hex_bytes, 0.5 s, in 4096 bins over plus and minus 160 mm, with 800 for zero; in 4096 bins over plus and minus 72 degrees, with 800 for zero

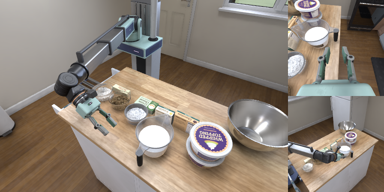R -137 490 372, 70 55 -46, -51 -8 -86, 36. Camera 655, 0 67 75, 100 1 0

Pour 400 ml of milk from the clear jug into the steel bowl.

80280294A8017FF81B9F0
